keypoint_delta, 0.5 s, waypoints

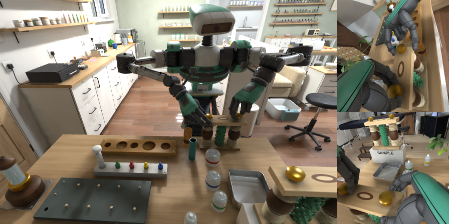R 151 379 572, 70 71 -4, -5 -1 -100, 52, tips 15 13 124, 24 80 125, 7 80 125, -10 43 56, -22 42 51. L 276 357 567, 1 100 0, 88 -1 48, 21, tips 15 -28 124, 24 -64 125, 6 -64 125, -10 -42 56, -22 -42 51. Base. Camera 530, -1 51 86, 100 2 0

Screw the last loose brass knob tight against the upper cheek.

R501499499497501489499502517t501530494i499485498m500485497r500500500l501499501 L501503502486499467512499533t502476492i498512497m500512496r501501500l500500500 B500500500
